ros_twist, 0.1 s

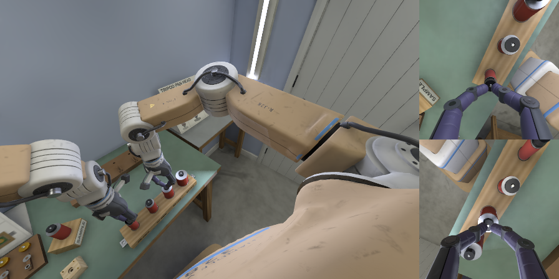R 405 -74 112, -1 0 -100, 75 66 -1, 4, tips 0 -11 147, 0 10 147. L 367 77 111, 0 1 -100, -74 -67 0, 4, tips 0 12 146, 0 -9 146. Base. Camera 84 -48 610, 58 -44 -69, -60 -80 0

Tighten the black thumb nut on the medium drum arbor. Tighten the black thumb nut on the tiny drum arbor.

right_twist: {linear: {x: 0.003, y: 0.003, z: 0.010}, angular: {x: 0.00, y: 0.00, z: 0.00}}
right_gripper: {position: 0.002}
right_thumb: {thumb_x: 0.000, thumb_y: -0.084, thumb_z: 0.015}
right_index: {index_x: 0.000, index_y: 0.106, index_z: 0.026}
left_twist: {linear: {x: 0.003, y: 0.003, z: 0.010}, angular: {x: 0.00, y: 0.00, z: 0.00}}
left_gripper: {position: 0.004}
left_thumb: {thumb_x: 0.000, thumb_y: 0.074, thumb_z: 0.015}
left_index: {index_x: 0.000, index_y: -0.110, index_z: 0.025}
cmd_vel: {linear: {x: 0.000, y: 0.000}, angular: {z: 0.00}}
